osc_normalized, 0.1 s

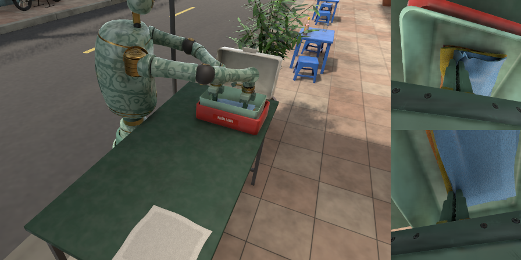R 631 -219 94, 0 2 -100, 54 84 2, 3. L 483 -121 92, 0 1 -100, 55 84 1, 3. Base. Camera 175 -1409 854, 12 80 -59, 99 -14 2

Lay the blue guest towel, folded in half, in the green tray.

[-0.005, -0.007, -0.002, 0.000, 0.000, 0.000, 1.00, -0.009, -0.013, -0.001, 0.000, 0.000, 0.000, 0.95, 0.000, 0.000, 0.000]
